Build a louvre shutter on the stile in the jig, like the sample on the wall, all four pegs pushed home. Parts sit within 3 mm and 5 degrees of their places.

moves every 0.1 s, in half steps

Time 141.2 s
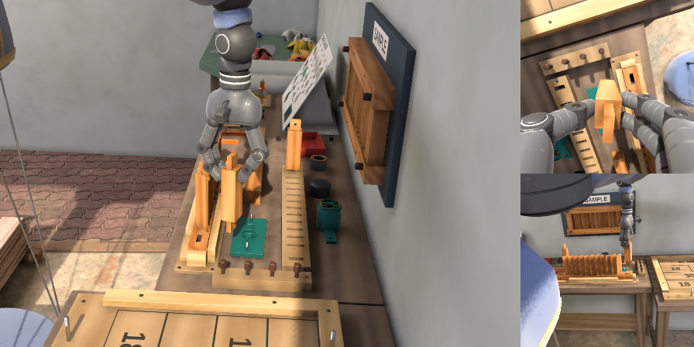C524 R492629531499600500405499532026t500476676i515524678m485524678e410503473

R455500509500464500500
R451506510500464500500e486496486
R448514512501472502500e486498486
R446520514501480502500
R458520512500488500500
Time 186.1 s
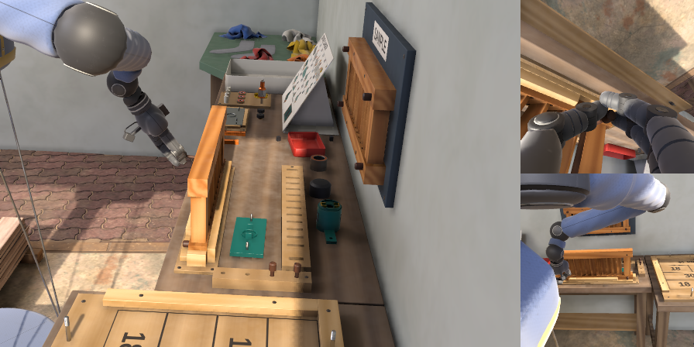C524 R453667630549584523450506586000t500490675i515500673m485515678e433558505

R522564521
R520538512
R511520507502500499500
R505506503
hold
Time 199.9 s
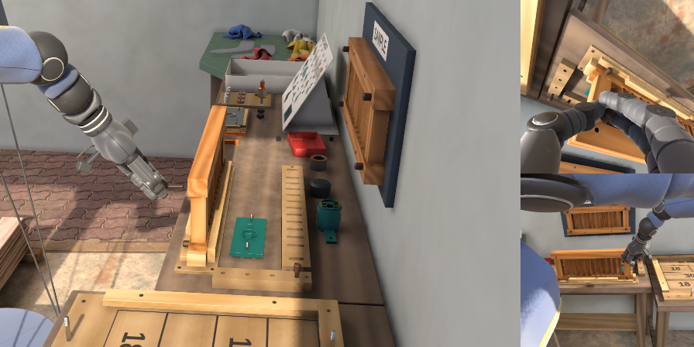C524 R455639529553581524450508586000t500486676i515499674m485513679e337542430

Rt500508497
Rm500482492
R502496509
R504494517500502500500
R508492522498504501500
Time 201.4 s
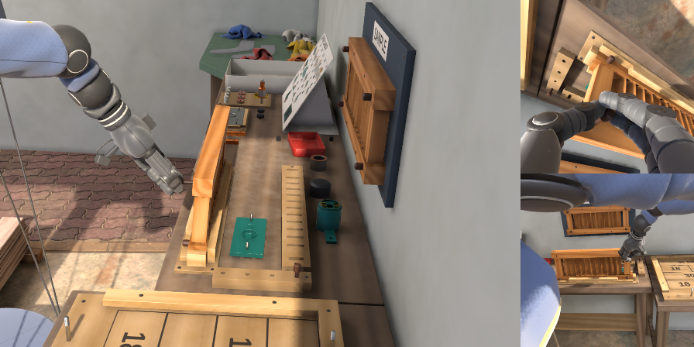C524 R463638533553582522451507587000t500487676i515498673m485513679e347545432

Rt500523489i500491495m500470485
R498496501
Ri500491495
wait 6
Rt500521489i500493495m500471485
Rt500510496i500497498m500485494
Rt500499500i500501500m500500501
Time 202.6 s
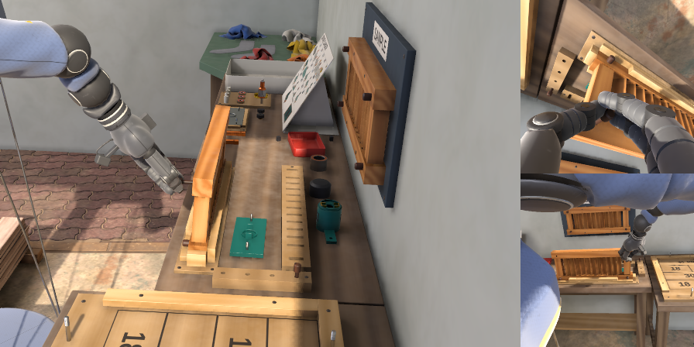C524 R463637532553582522451508587000t500487676i515498672m485513679e346545432

R498498504t500497500i500503500m500501500
Rt500496499i500504500m500502499
Rt500496500i500504500m500503499
Rt500491500i500515503m500508499
Rt500490500i500522504m500510499
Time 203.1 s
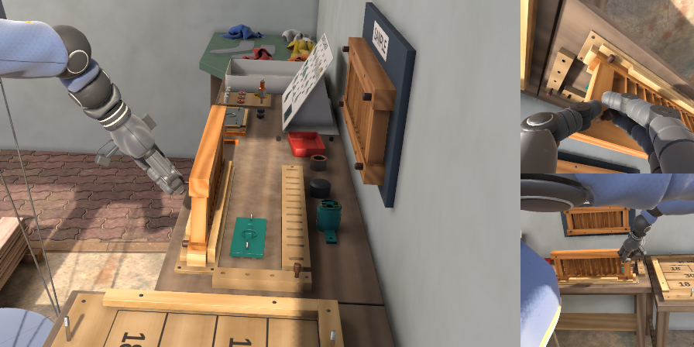C524 R463638533553582522452508587009t500480676i515504673m485518678e347545432

Rt500494501i500524505m500506500
Ri500520504
R498496501i500508502
R500496503i500499500
R501496502i500495500
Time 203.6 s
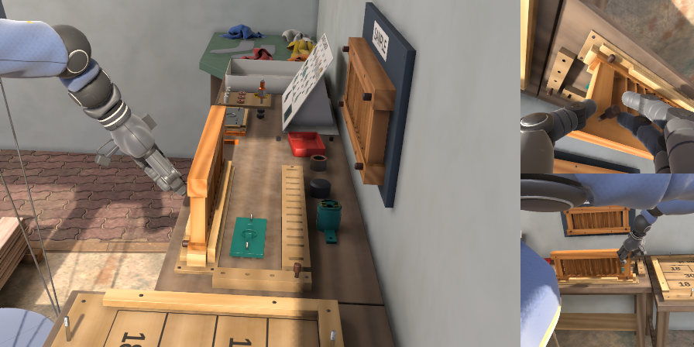C524 R463637533553582522452508587030t500474677i515528678m485525678e347545432

R501496502
R503496503i500498500
R493498504501504502500
R476498502504510505500
R462498501504518507500
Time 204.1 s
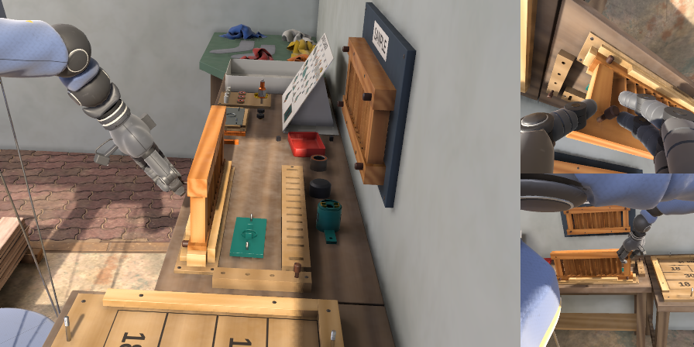C524 R461638533552582522455505589028t500475677i515524678m485525678e346545432

R454498502505524509500
R461500496509532514500
R472500492511542517500
R484498490511544519500
R490500491510538518500
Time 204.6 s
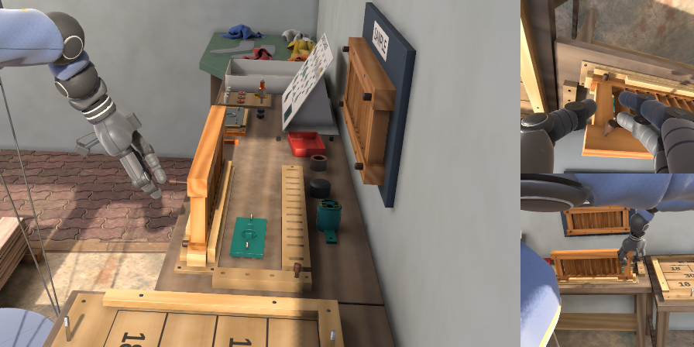C524 R453638530547587513485494599028t500475677i515524678m485524678e348545433

R494498492506528513500
R500496497504520507500
R509496498502510506500
R516496500500504503500e514496504
R523496502e514498504
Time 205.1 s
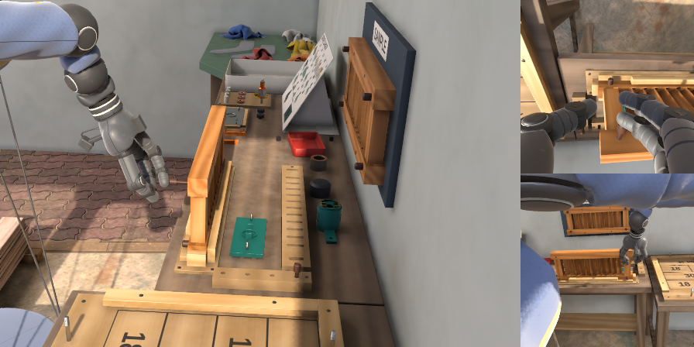C524 R454638528542590509502489599027t500475677i515524678m485524678e354545434

R524496504e514498504
R524496504
R527494501
R527494501
R528494503m500501500
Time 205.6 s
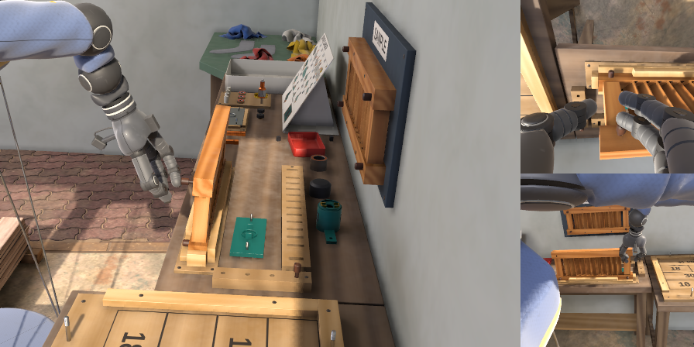C524 R460638528542590509502489599027t500475677i515524678m485524678e358545436

R525494502
R523494502
R517496502
hold
Rm500504502
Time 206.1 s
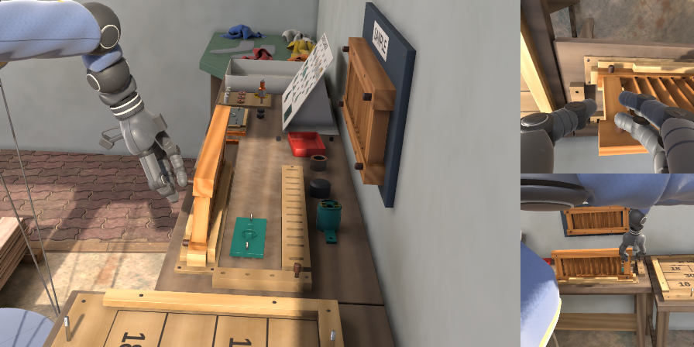C524 R463638528542590509501490599026t500475677i515524678m485521676e361545437

Rm500505503
hold
R504494499m500506503
R490494498
R471494493503506500500m500506503
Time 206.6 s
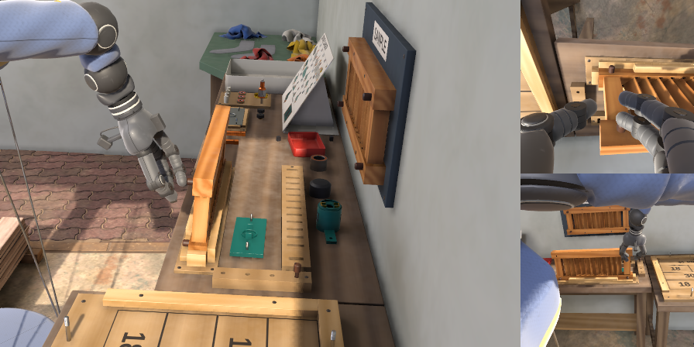C524 R462637528542590509501489599028t500475677i515524678m485524678e359545437

R450492490508510501500m500505502
R446496482518518503500m500501500
R461502472531528506500m500498499
R481510464540540508500m500497499
R494516458550548510500m500497499
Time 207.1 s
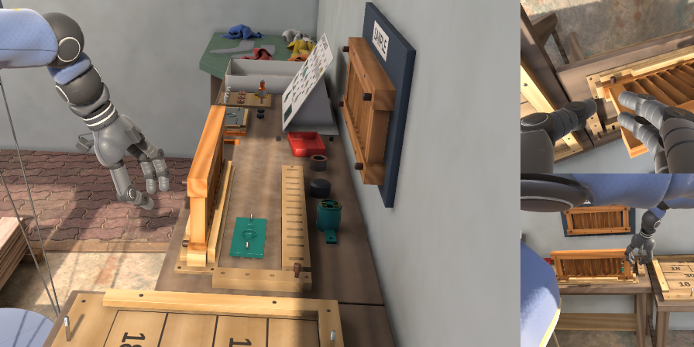C524 R453639521541588521528466590028t500475677i515524678m485526679e341542431

R501518457556552511500
R501520455559554508500
R503520456559554508500
R505520456557554510500
R518522462556552508500
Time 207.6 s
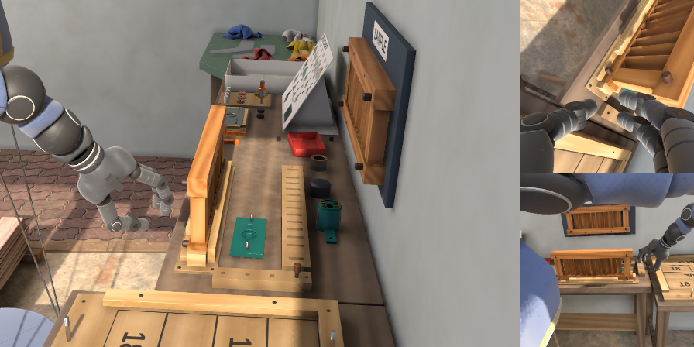C524 R455645510549576543567436537027t500475677i515524678m485524678e322539427

R533524468556550508500
R551524473548546507500
R568522485541540505500
R586522496534532503500e557534510
R603520505527526504500e578544516
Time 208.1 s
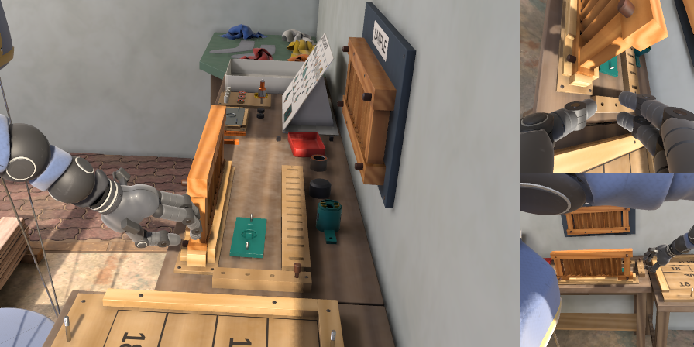C524 R473651505561562549576437484027t500475677i515524678m485524678e327545428

R615518511523522502500e585552521
R615522513521522503500
R617518512521522503500
R617518512521524503500
R614520512521524503500e584558539
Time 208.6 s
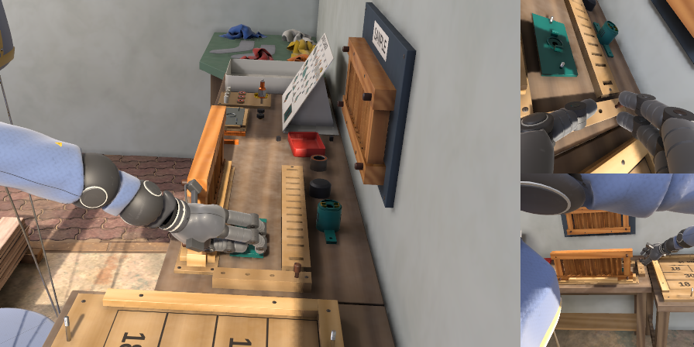C524 R505657508569554549573447457027t500475677i515524678m485524678e349559435

R611520512520522502500e581554542
R597524513516518500500e574552542
R572534515510512499500
R544532515506508501500
R523524512
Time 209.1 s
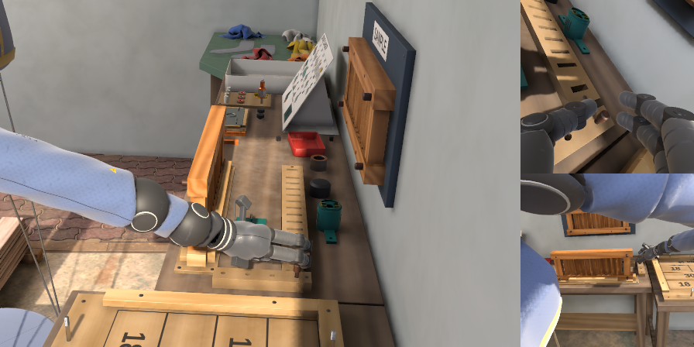C524 R526665511573550547568454443027t500475677i515524678m485524678e366571445

R508514506
hold
R498498504
hold
Rt500501500i500499500m500499500
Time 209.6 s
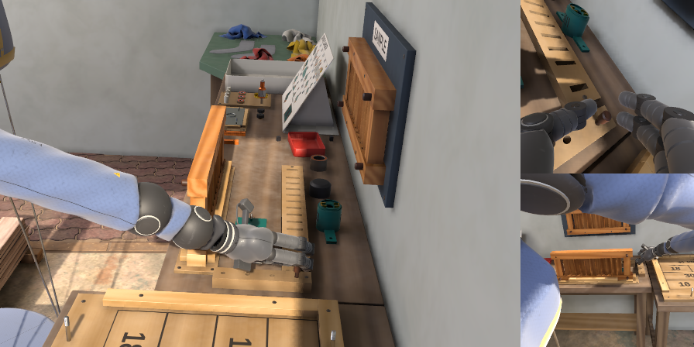C524 R527667511573550546568454443027t500475677i515524678m485524678e368572446

R498498504t500505500i500494500m500494500
R498500504
R498502501t500505500i500494500m500494500
R498502501t500505500i500494500m500494500
R498502501t500505500i500494500m500494500
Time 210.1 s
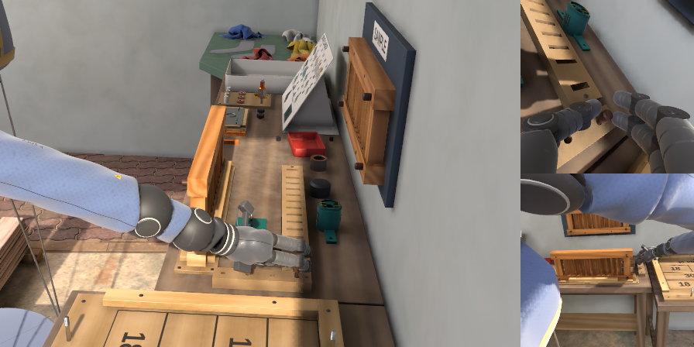C524 R527668511573550546568454443012t500482677i515516678m485516678e368573447

R498500501t500505500i500494500m500494500
R498498501t500505500i500494500m500494500
Rt500500499i500494500m500499500
Rt500502499i500499499m500497498
Rt500507497i500497498m500493497
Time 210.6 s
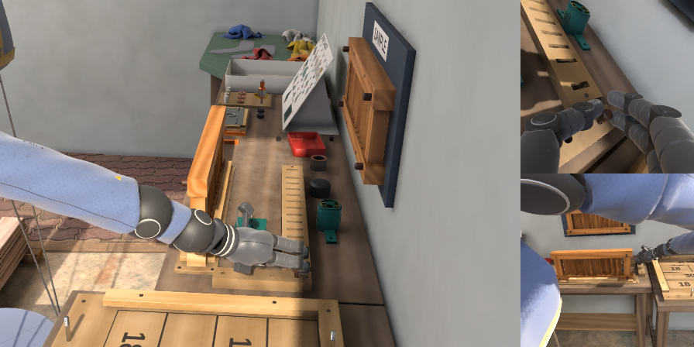C524 R527669511573550546568454443005t500484677i515509678m485514679e368573447

Rt500512496i500494497m500490496
Rt500514494i500492496m500487495
Rt500512495i500494497
Rm500486495
Rt500510496
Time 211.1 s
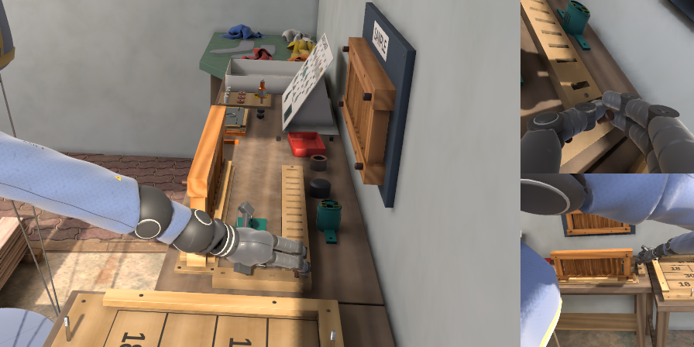C524 R527669511573550546568454443000t500488676i515503674m485514679e368573447

Ri500499500m500485494
R496496501
hold
hold
hold
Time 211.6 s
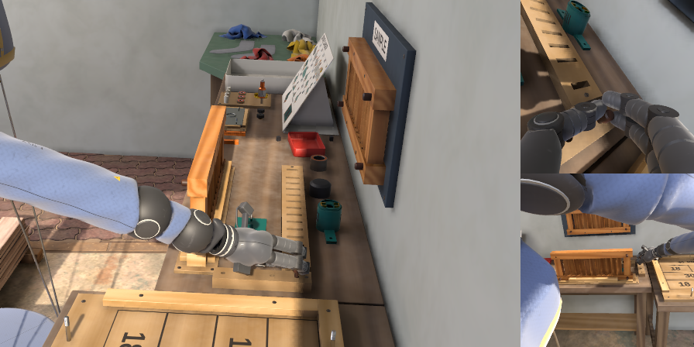C524 R527669511573550546568453443000t500488676i515503675m485514679e368573447

R500494503t500517492i500493497m500479491
R498490501t500524487i500488493m500473487
R497476503t500524487i500488494
R497460503t500524487m500472486
R496434508496496498500e498468488
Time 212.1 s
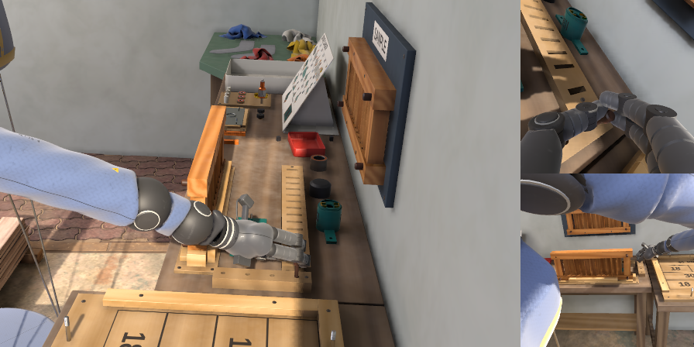C524 R527663511573550546568453443000t500489675i515499673m485515679e367572445

R492412515490490501500
R482402528477478501500
R473402546464466501500
R468404555457456502500
R466408559453452503500
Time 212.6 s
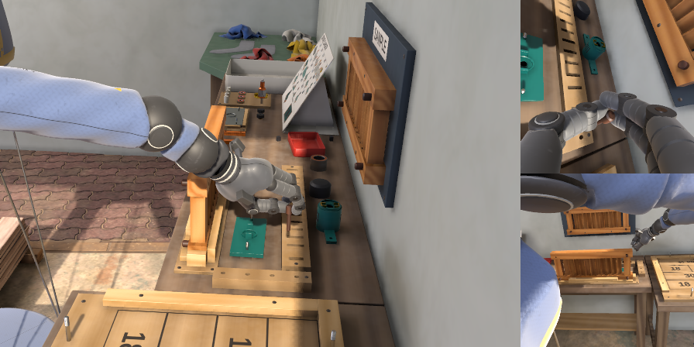C524 R520638521561563549578441479000t500490675i515499673m485515679e367556442

R460412567449450501500
R453410578446446501500
R445414587448444499500
R439422595449442498500
R432436603452444496500e565442534
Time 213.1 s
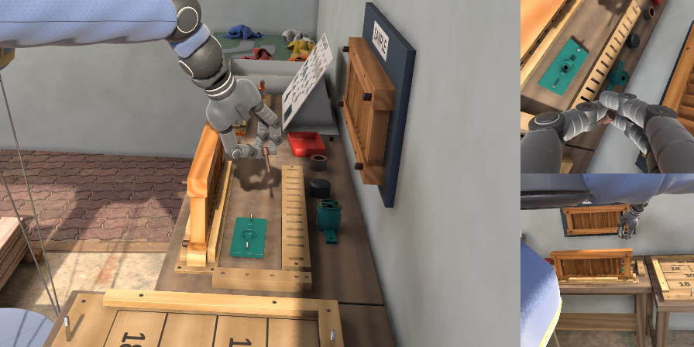C524 R506618542541582539570444545000t500490675i515499673m485515679e379539445

R429448609455446493500e565444537
R425464610461450494500e562454537
R420478611468452493500t500522488m500471486
R422486612472454492500
R419494612474456491500
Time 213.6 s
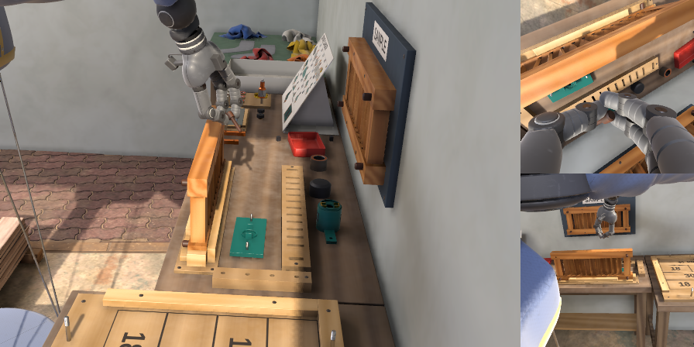C524 R485611570535590528535460585000t500489675i515499673m485514679e394528455

R419494612477458491500e559478549
R419496612480458491500e563476557
R420496611480458491500e568478566
R419496612478458489500
R417502610478458489500
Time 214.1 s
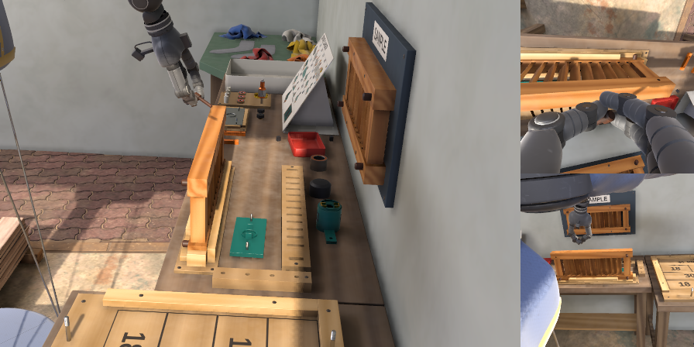C524 R463611599534591523495478597000t500489675i515499673m485514679e413522472

R420504611478458489500
R431518607477460485500e580458615
R448542598481462480500e570442619
R468568581484466474500e559488605
R492592562488470473500
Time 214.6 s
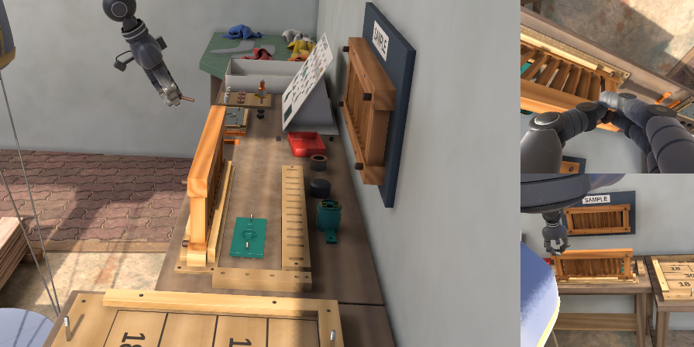C524 R450623624544588520459500591000t500489675i515499673m485514679e434513505

R511596545494478474500t500522489m500470485
R527580532498486478500
R527554527500492487500
R522530521501496494500e494556489
R514512514500500497500e494544487
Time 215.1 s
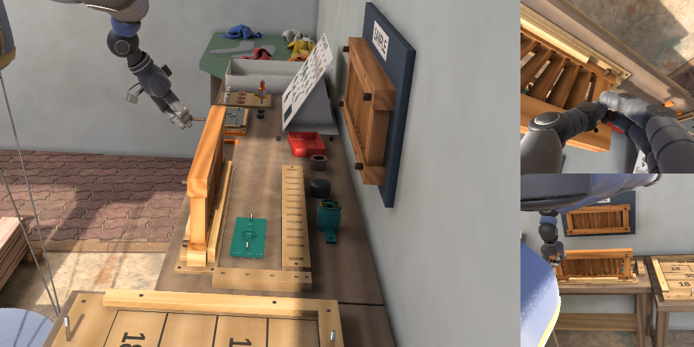C524 R457639632552582523450508586000t500489675i515499673m485514679e439533512

R505502506e496524485
Re496510485
hold
hold
hold
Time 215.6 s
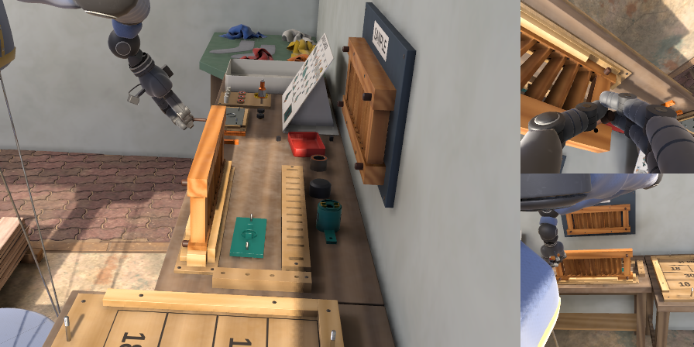C524 R457639632553582523451508587000t500489675i515499673m485514679e439535512

hold
R498500504
hold
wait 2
R501498507500498500500
R504496515499496498500
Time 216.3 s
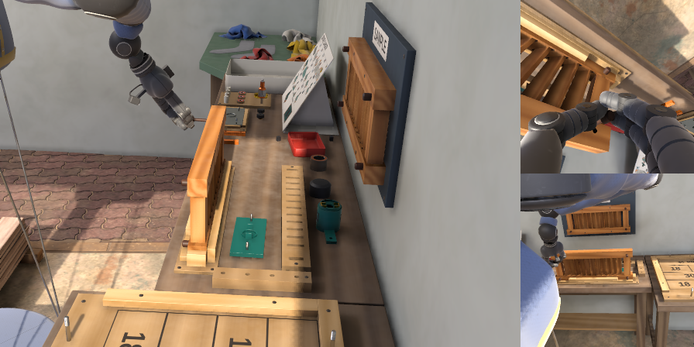C524 R458639633553582523450508586000t500489675i515499673m485514679e439536512

R507496518500496497500
R509496514
R511498507
R511496504t500521489m500469484
R514496501
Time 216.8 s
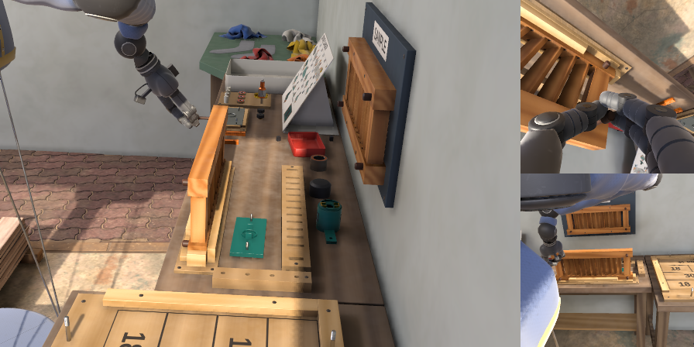C524 R461639635553581524449508585000t500489675i515499673m485514679e439536512

R518496500
R517496502
R517494502e494494492
R510496502t500522487i500488494m500488494e496494493
Re495500494
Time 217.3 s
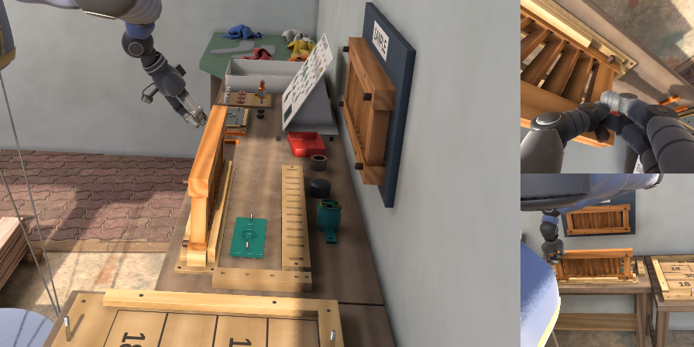C524 R465638635553581524449508586000t500493674i515500674m485501674e439535511

hold
Rt500522488m500487494
R497498503
hold
Ri500487494m500486493
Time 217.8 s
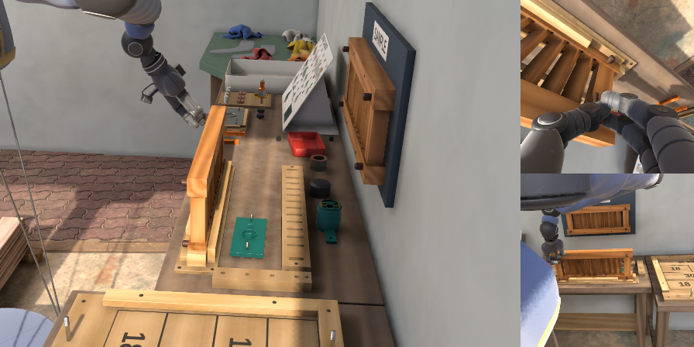C524 R465638635553581524449508586000t500493674i515501674m485502675e439535511

Rt500522487
hold
R500496503t500520489i500488495m500487494
R503496503t500514492i500493497m500492496
Rt500508495i500497499m500496498
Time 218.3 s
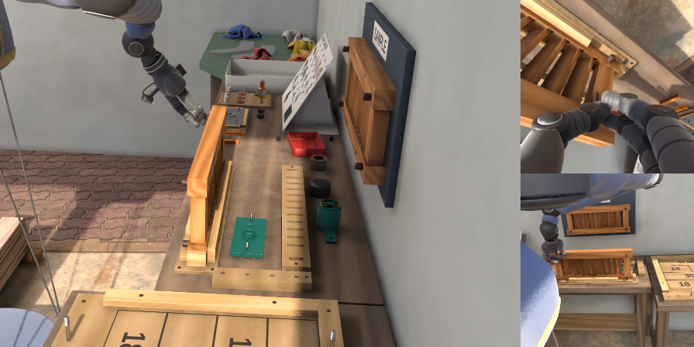C524 R466638635553581524449508586000t500493674i515501674m485502675e439535511

Rt500503498i500502501m500501500
Rt500497501i500506503m500505502
Rt500497501i500506503m500505502
R498498501
R503496500t500499500m500501501
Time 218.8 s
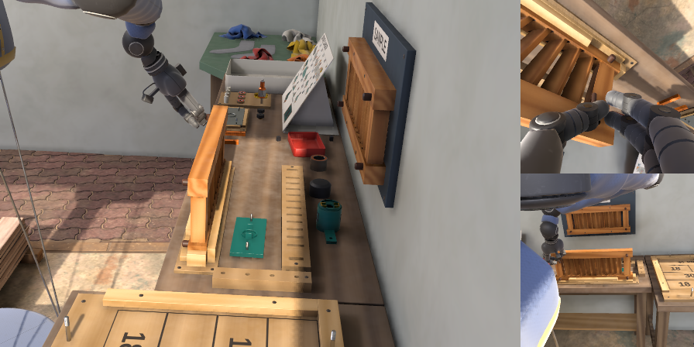C524 R466638635553581524449508586000t500491675i515507677m485507677e439535511

R503494500505500506500t500510495i500492496m500492496
R503494500513498515500t500520489i500484492m500483492
R503492500516496523500t500522487i500482490m500482490
R501490502518496524500t500516491i500486493m500486493
R501490502518496522500t500510495i500491496m500491496
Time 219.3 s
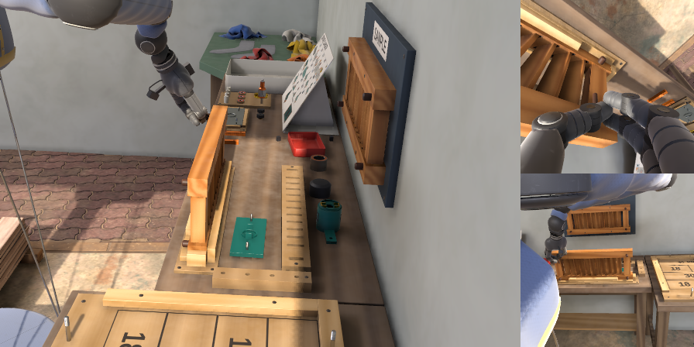C524 R466637635539585535448489585000t500496672i515504676m485504676e433538500

R500492503518496522500t500504497i500496498m500496498
R501494502509496511500t500498500i500501500m500500501
R499496498496496495500t500494502i500504502m500504502
R496498498487496487500i500504502
R496500498484496484500e515478527
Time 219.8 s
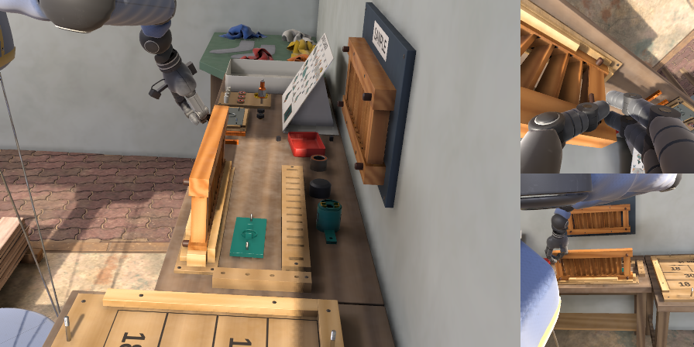C524 R466637634537586536445489583000t500491674i515508678m485507677e431538497

R497500497483496483500t500504499i500496498m500496498
R496498495482496484500t500515493i500487494m500487494
R495500494482498484500t500523487i500480490m500481490
R496498495483498483500t500519489i500483491m500483491
R496498495483496483500i500484492
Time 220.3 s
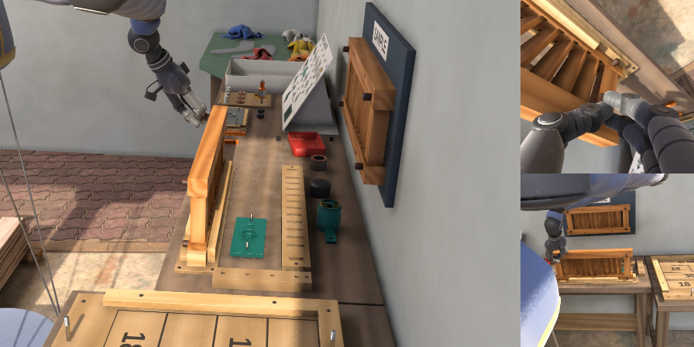C524 R466637632549584524442511581000t500496672i515504676m485504676e436533506

R497498497482496484500t500513493i500488494m500488494
R497500497482498484500t500508497i500493497m500492497
R496500498482498484500t500507497i500494497m500493497
R496500495482498484500t500506498i500494498m500494498
R496500495483498483500t500509496i500491496m500491496e522468565
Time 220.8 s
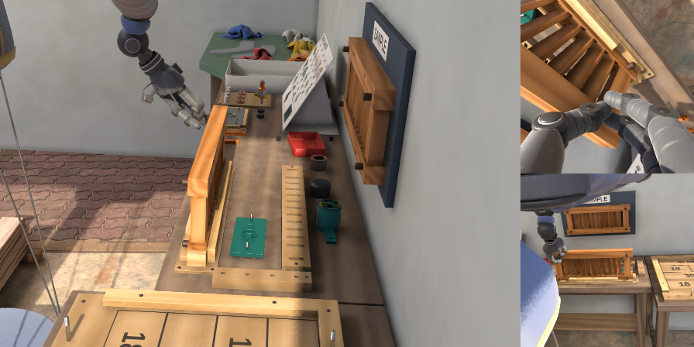C524 R466637630561578513442532575000t500495673i515505676m485505677e442528520

R495500497483498483500t500511495i500490495m500490495e524446582
R496498498483498486500t500508496i500492496m500492496e521434591
R496498498487498490500t500505498i500494498m500494498e514450569
R497498500t500501500i500497499m500497499
Rt500500501i500498500m500498500
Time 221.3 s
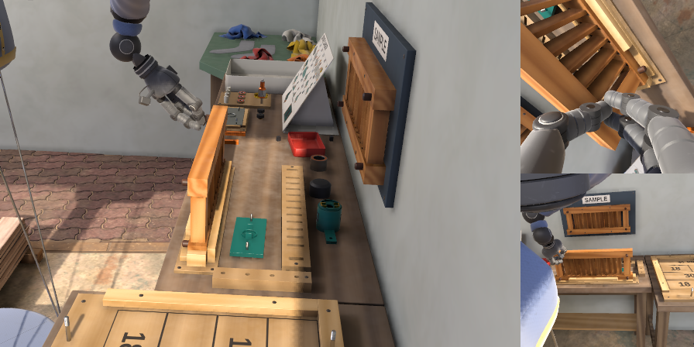C524 R466637629568573507445545570000t500495674i515505677m485505677e446516538

Rt500499501i500499500
Rt500501500i500498499
R498498504501502502500i500497499m500497499
R500496503503506503500
R501494502505508506500
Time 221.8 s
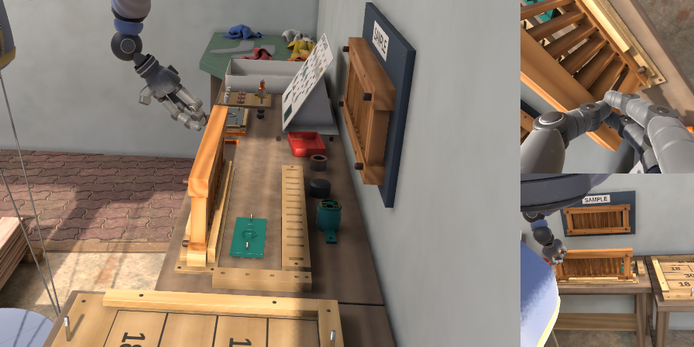C524 R466637629567574506446542572000t500494675i515505678m485506678e447516538

R500494500506510508500
R500494497506510508500
R500494497506510508500t500501500
R500496500505508506500
hold
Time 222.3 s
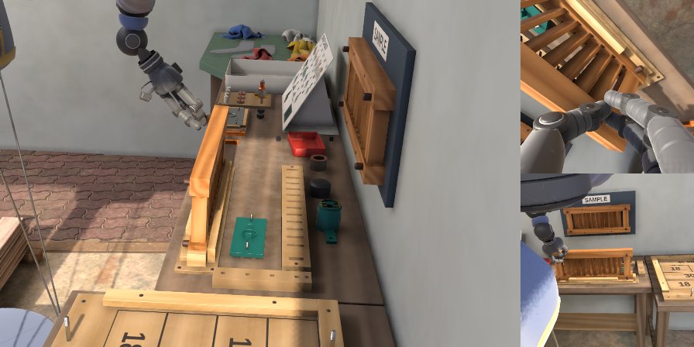C524 R467636628562578505449535579000t500494675i515505678m485506678e446515534

hold
Rt500494501
Rt500484502
hold
Rt500486501
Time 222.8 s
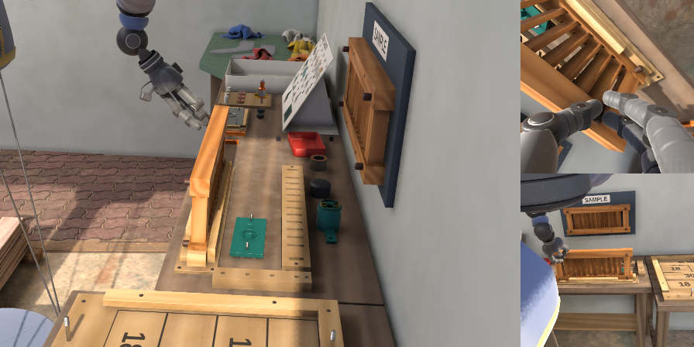C524 R467636628562578505449535579001t500480677i515503677m485504677e446515534

hold
Rt500497500
Rt500499501
Rt500502501
Rt500503501
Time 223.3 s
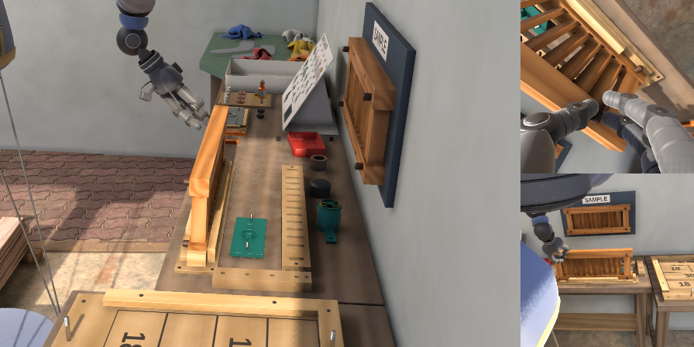C524 R467636628562578505449535579003t500478677i515503677m485503677e446515534

Rt500504500
Rt500504499
Rt500503498
Rt500501498
R498498507t500499498
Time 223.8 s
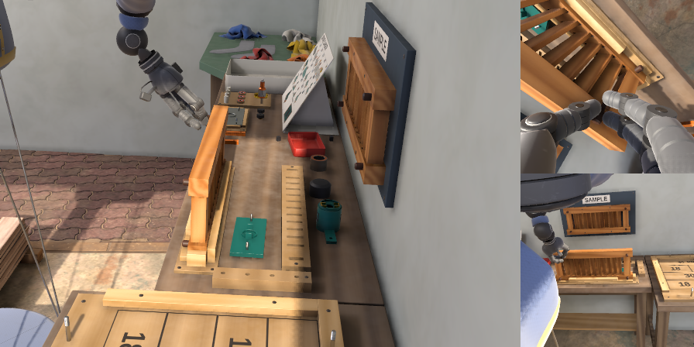C524 R467636628562578505449535579001t500480676i515503677m485504677e446515534

R499498511t500497499
R499496514t500496500e502492512
R500496516t500496502e501476517
R500496516e501474520
R500498513t500502502e500476516
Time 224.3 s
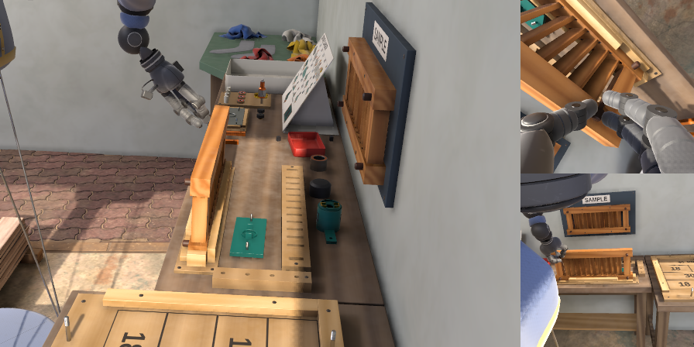C524 R467636631562578505450535579005t500476677i515503677m485503677e446511540

R499498508t500505501e499490506
Rt500507500e499498496
hold
Rt500501499
Rt500496499
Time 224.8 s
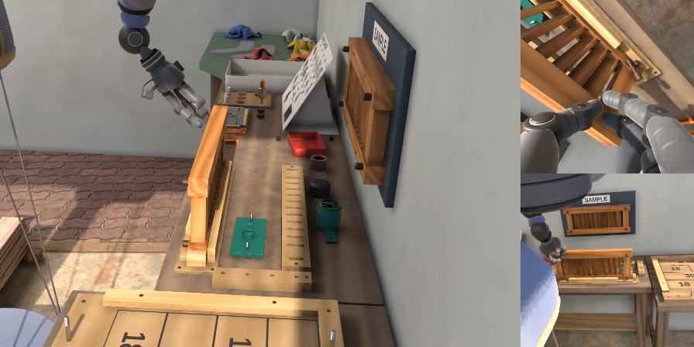C524 R467636631562578505450535579000t500483676i515503677m485503677e446509542

Rt500491499
Rt500488500
Rt500487501
Rt500490502
Rt500498503
